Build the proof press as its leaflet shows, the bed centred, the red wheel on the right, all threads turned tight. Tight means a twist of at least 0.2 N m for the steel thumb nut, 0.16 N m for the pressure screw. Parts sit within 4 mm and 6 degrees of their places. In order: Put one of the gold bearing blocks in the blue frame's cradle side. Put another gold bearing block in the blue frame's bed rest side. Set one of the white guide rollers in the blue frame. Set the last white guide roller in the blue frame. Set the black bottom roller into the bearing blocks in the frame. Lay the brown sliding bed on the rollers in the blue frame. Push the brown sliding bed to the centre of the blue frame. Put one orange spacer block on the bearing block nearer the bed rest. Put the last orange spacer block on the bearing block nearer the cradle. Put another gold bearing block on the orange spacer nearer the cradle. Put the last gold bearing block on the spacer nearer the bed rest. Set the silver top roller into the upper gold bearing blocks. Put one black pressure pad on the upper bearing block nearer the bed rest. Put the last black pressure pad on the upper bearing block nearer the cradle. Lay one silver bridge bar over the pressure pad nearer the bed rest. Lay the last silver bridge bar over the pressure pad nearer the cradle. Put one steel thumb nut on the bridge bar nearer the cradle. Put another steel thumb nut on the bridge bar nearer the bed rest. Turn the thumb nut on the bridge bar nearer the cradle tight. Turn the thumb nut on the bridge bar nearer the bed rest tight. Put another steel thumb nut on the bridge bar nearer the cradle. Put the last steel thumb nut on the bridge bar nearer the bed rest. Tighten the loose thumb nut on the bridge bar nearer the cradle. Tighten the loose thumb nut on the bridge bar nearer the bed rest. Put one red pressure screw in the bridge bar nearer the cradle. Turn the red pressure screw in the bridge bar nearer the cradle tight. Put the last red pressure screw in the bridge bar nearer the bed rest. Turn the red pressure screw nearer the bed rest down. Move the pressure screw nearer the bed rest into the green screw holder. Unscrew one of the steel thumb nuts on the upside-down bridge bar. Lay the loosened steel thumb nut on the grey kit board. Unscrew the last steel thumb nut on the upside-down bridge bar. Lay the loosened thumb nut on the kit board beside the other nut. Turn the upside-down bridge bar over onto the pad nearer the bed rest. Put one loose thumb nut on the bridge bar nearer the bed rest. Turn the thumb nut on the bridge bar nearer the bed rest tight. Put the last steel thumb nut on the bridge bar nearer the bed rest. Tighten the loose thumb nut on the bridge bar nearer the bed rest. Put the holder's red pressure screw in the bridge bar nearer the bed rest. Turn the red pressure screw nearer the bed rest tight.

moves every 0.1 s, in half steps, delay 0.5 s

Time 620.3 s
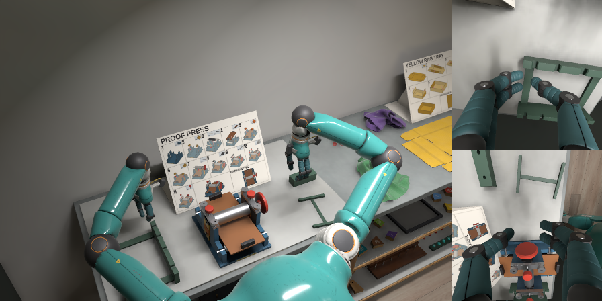C539 R562743518501600500543500410041t500470645i512529646m488529646e628711496 L432767490500600499553500415012t500515646i512486647m488486647e419726419

L502500501
hold
hold
hold
Lt500508500i500492500m500492500
Lt500515500i500485500m500485500
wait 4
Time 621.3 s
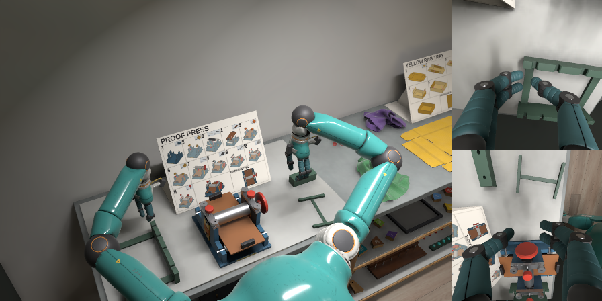C539 R562743518501600500543500410041t500470645i512529646m488529646e628711496 L432767490499600500553500415012t500515646i512486647m488486647e419726419

hold
hold
hold
hold
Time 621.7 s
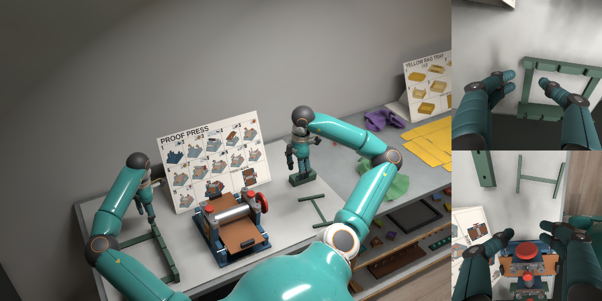C539 R562743518501600500543500410041t500470645i512529646m488529646e628711496 L432767490500600500553500415039t500529646i512473647m488473647e419726419

hold
hold
hold
hold
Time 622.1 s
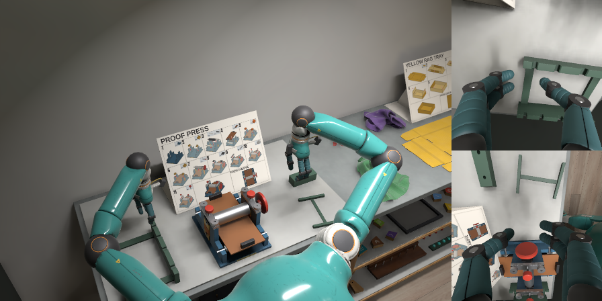C539 R562743518501600500543500410041t500470645i512529646m488529646e628711496 L432767490500600500553500415042t500530646i512471647m488471647e419726419

hold
hold
hold
hold
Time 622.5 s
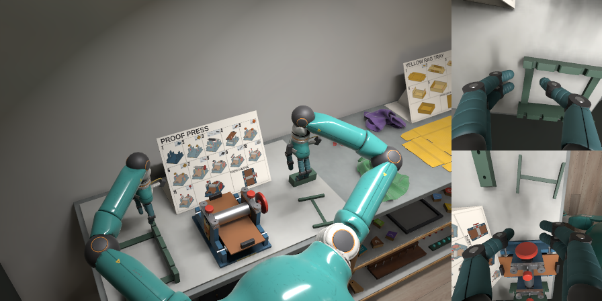C539 R562743518501600500543500410041t500470645i512529646m488529646e628711496 L432767490500600500553500415042t500530646i512471647m488471647e419726419

done
